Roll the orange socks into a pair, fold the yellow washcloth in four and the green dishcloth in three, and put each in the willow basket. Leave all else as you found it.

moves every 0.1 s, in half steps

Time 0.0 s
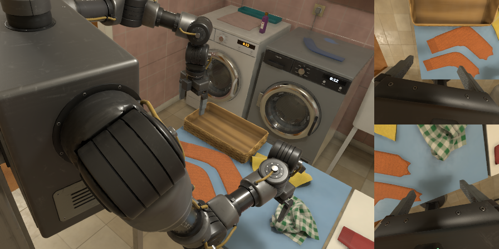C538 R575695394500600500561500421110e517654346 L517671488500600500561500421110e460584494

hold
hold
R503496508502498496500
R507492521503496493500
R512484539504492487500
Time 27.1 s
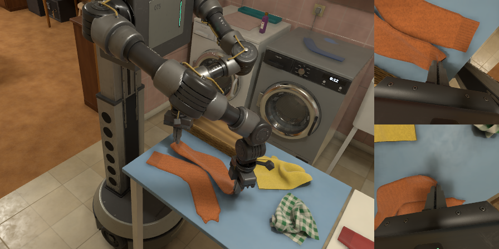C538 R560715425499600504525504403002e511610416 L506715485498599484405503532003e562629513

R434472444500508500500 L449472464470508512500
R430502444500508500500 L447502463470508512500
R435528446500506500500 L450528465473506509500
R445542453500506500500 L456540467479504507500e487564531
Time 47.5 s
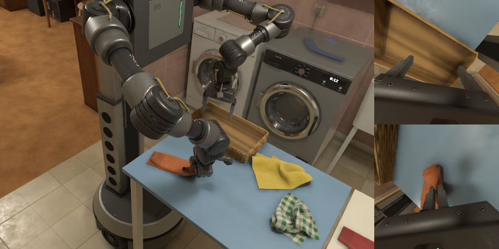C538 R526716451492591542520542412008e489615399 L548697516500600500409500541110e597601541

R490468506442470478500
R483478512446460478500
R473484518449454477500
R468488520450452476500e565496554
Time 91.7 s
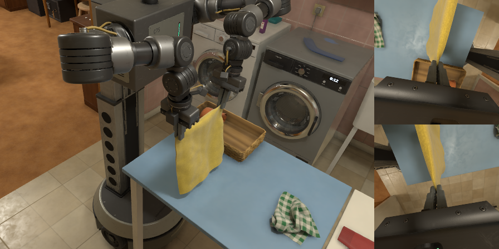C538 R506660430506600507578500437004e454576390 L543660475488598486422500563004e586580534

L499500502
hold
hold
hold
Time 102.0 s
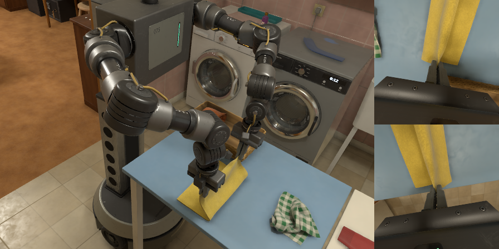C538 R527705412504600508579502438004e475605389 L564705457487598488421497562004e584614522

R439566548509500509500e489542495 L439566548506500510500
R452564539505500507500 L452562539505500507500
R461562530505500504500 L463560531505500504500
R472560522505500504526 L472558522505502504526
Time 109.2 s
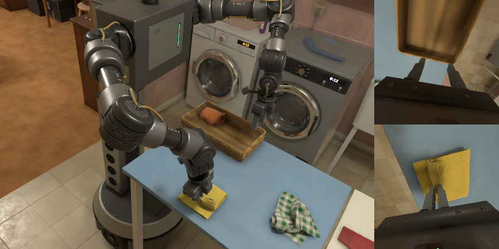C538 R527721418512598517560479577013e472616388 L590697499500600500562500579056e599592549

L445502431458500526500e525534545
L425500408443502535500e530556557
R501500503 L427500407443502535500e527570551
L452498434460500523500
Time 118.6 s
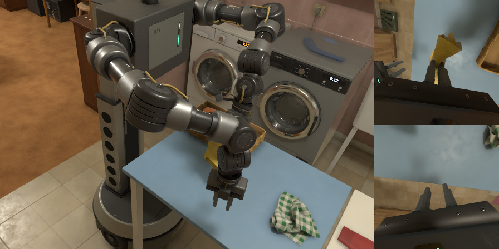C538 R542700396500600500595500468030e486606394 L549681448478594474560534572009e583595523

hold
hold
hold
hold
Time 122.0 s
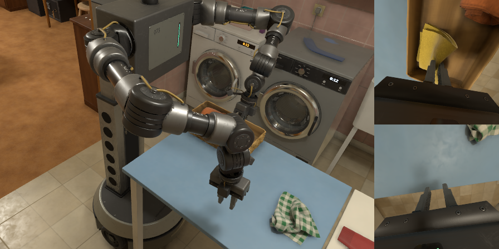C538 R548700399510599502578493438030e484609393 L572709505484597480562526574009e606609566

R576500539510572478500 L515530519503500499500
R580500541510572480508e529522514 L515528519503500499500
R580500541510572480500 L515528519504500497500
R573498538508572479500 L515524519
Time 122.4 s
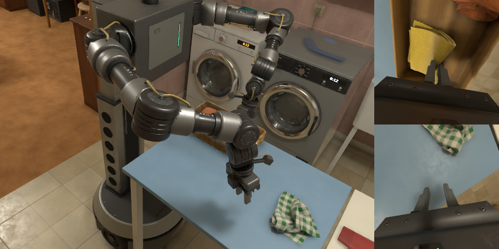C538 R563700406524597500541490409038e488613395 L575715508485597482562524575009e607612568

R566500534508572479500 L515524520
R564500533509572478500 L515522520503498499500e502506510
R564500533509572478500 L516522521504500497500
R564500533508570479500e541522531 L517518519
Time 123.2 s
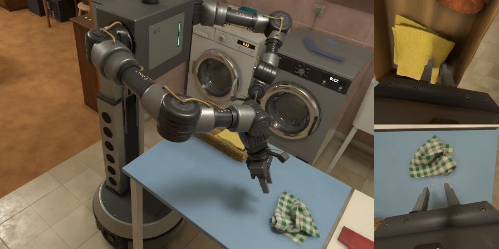C538 R584700417540590481457500410038e502623406 L580722515486598484563521575027e607617573

hold
R505502503 L498496499503500499500
R548512525 L503490504504500497500
R597526552 L507480508504500497500
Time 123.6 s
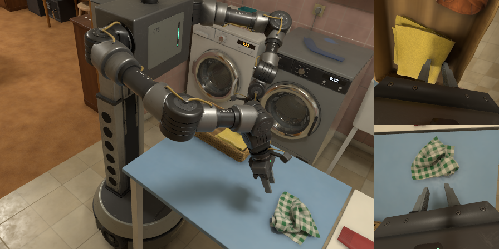C538 R589701419540590481457500410038e505623408 L580721515488598485563519575028e607617573

R622536566 L509470509504500497500
R615538560 L507462508504500495500
R590536548 L502452505504500495500
R562534532 L498446499507500495503
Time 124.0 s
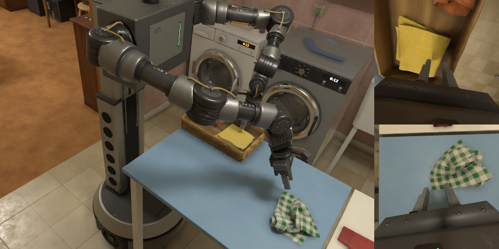C538 R609709430539590482457500410038e522628432 L582713517490599487563516576028e607611573

R534534517 L492438494510500494500
R518536509498500499500 L485432486513500491500e486436446
R505540503 L473422473517500488500e476424422
R502538501 L461418461518500486500e462420399
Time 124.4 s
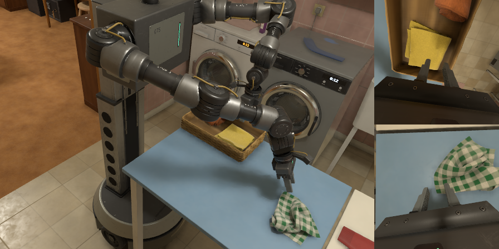C538 R613715432539590481457499410038e527633443 L578700514496600496564506577031e605600565

R498526499 L467440468514500489500e469444423
L483472485
hold
hold
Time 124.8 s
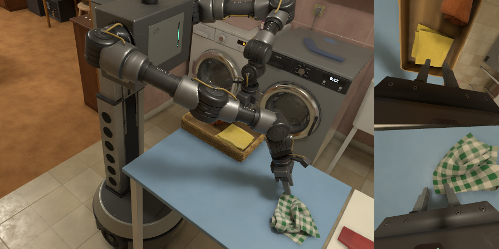C538 R612718432540590481457500410038e527635445 L575694510500600501564499577031e601593555

hold
hold
hold
L495498496
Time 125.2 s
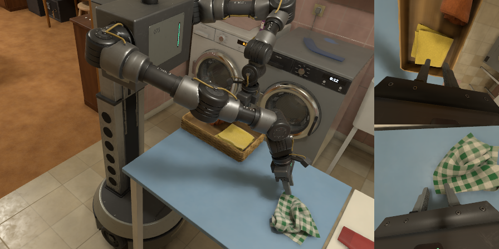C538 R612718432540590481457500410038e527635445 L575694510500600501564500577031e601593555

R498498499 L497500496
hold
hold
hold
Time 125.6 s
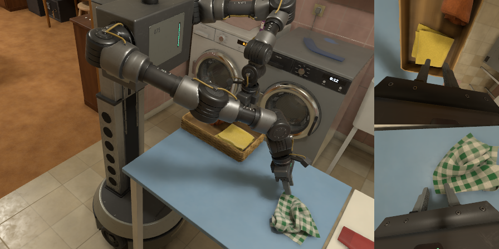C538 R612718431540590481457499410038e527635444 L575695510500600501564500577031e601593554

hold
R500520500500498500500
R499540502500496500500
R497552501
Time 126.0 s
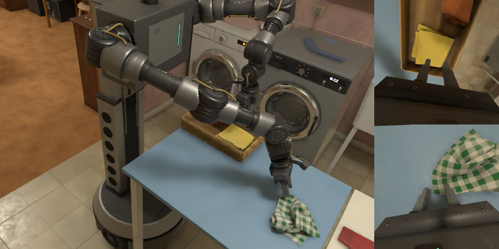C538 R612722431540590481459499409038e527637446 L575695510500600501564500577031e601593554

R498546499
R498528499
R497512496500500500491
R496508494
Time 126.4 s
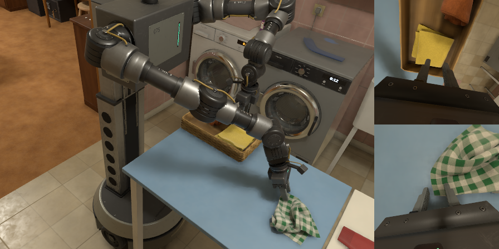C538 R612726431540590481459499409038e527641452 L575694510500600500564500577031e601593554

R495508491500500500480
R493506488
R492506485502500501471
R494504490
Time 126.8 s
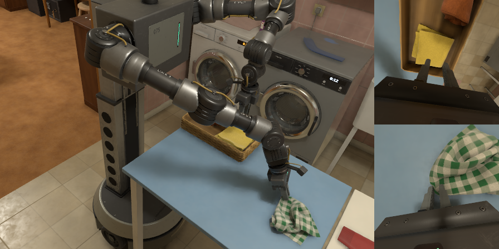C538 R611726429540590481459499409009e526641448 L575694510500600501564500577031e601593554

R495504493502500501500
R495504493500502500495
hold
hold
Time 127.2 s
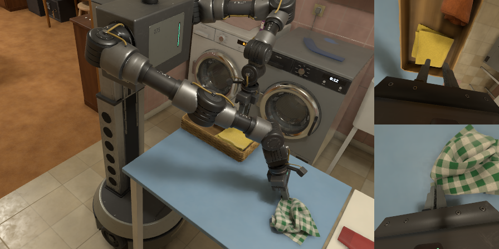C538 R611726428540590481458500409003e526641446 L575694510500600500564500577031e601593554

hold
R487498498
R471482499501500503490
R459464498
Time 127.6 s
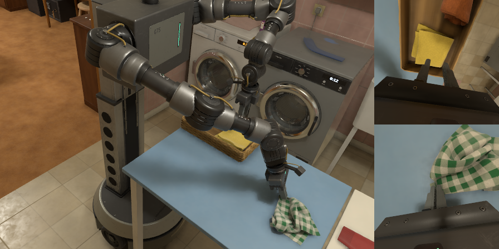C538 R608724428540590481458499409002e523640440 L575695510500600500564500577031e601593554

R462460497
R476474499
hold
hold
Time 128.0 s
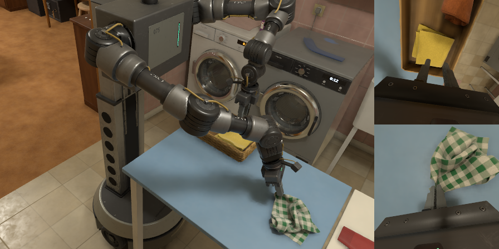C538 R604720428539590481458500409002e519637430 L575694510500600501564500577031e601593554

hold
hold
hold
hold
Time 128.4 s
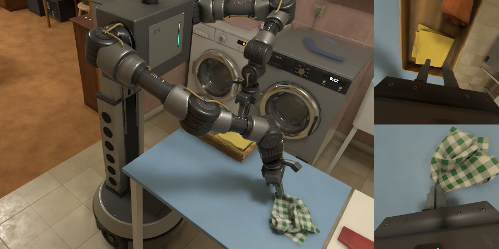C538 R604720428539590482458500409002e519637430 L575694510500600501564500577031e601593554

R499500502
hold
hold
R500500500
hold
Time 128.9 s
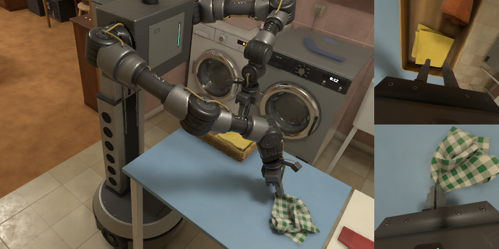C538 R604720428539590481458499409002e519637430 L575695510500600501564500577031e601593554

R493498501500498500500
R456494508499486502500
R414488512499476506500
R382490514499468511500
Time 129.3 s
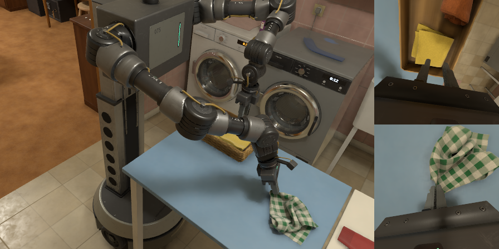C538 R597719430539590483465498406002e514636422 L575695510500600500564500577031e601593554

R372494516501466512500e427488411
R371498518500464513500
R371500519500464513500
R368500520500464513500
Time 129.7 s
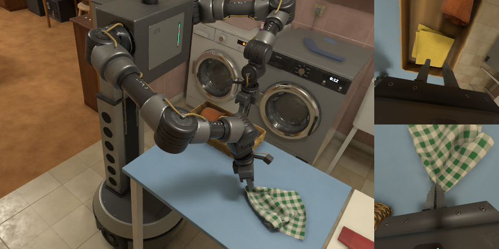C538 R574718433536593491487496401002e500635407 L575695510500600501564500577031e601593554

R364502519500464513500
R367502518500464513500e434488452
R369502518499464515500
R371502519500466513500
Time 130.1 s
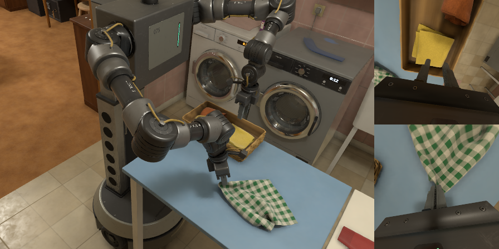C538 R549718436529596498510495401002e487633397 L575694510500600501564500577031e601593554

R373502518500466513500
R379502517500464513500
R383500517500464513500
R390504516500466513500e454494480
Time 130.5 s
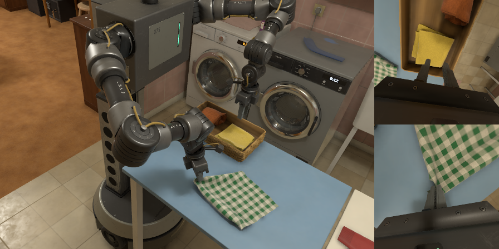C538 R526718440522598504532497405002e476633391 L575695510500600501564500577031e601593554

R397510515500470513500e460498485
R407524513499472511500e462510491
R418534513500476509500
R447528508499484506500
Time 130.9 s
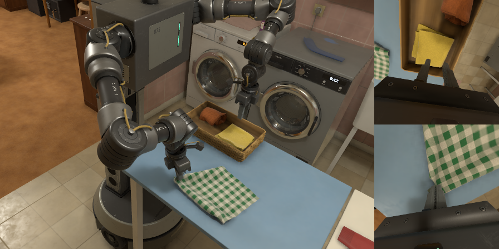C538 R509722443514599507549499413002e468634389 L575695510500600501564500577031e601593554

R476514504
hold
L502500501
hold
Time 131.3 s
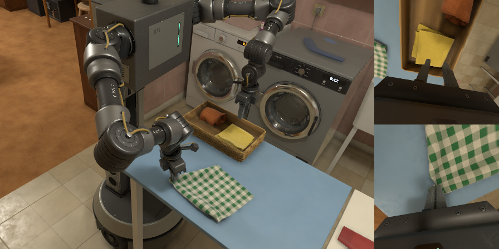C538 R505724443512599507551499414002e467636389 L575695510500600501564500577031e601593554

hold
hold
R503500499
hold
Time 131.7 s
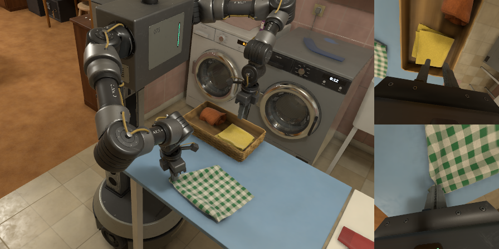C538 R506724443512599507551499414002e467636389 L575694510500600501564500577031e601593554

hold
hold
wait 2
R500500500500500500522
hold
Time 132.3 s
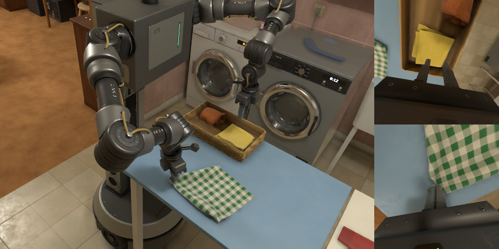C538 R506724443512599507551499414006e467636389 L575694510500600501564500577031e601593554

hold
hold
R504480500500494500516
R514446498500488500500
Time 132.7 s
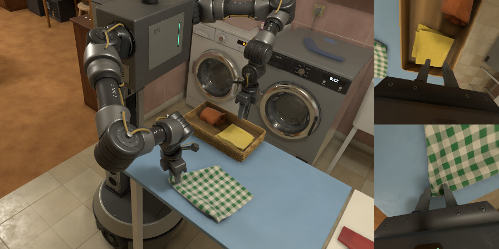C538 R506723443512599507552500415038e467635389 L575694510500600501564500577031e601593554

R533428496500472500500
R551438491497452501500
R570460489497436501500
R592474485497426501500
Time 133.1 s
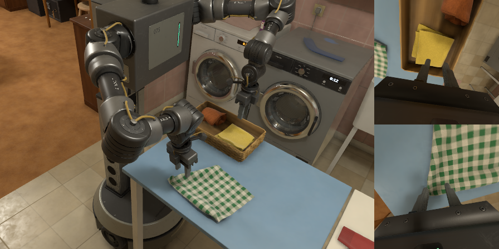C538 R514712442510599509573499432040e473626389 L575694510500600501564500577031e601593554

R607482481497420501500e572468526
R616486481497420501500
R618488482497418501500
R613494482496420498500
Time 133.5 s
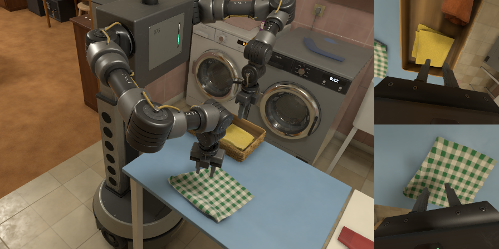C538 R535709438503599511597499477040e488621395 L575694510500600501564500577031e601593554

R606500483496420498500
R602506483496420498500
R601510485496420500500
R602516483496420500500e594484590
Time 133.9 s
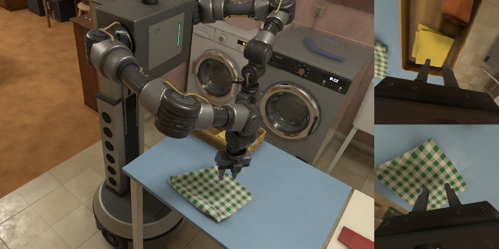C538 R555710434498599510596499528040e504618407 L575694510500600501564500577031e601593554

R601524485496430498500e592494598
R595540484498450499500e583514609
R586548484498470499500
R559540489498484499500
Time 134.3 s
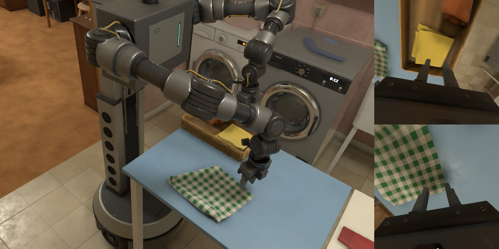C538 R573716431494599508580500560040e521620427 L575694510500600501564500577031e601593554

R529518494
hold
hold
hold
